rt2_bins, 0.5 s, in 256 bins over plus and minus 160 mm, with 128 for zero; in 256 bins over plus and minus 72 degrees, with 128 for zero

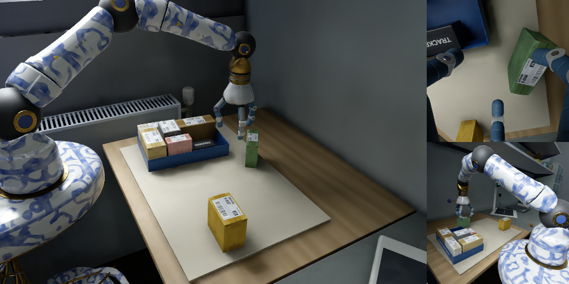R 623 -90 127, -1 0 -100, 53 -85 0, 90, tips 0 -53 146, 46 27 147, -46 26 146. Base. Camera 6 -757 636, 53 66 -53, 79 -61 2

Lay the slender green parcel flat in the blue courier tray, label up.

0 159 96 125 129 128 149 93 128 128 128 128 128 128 128 128 128 128 128 128
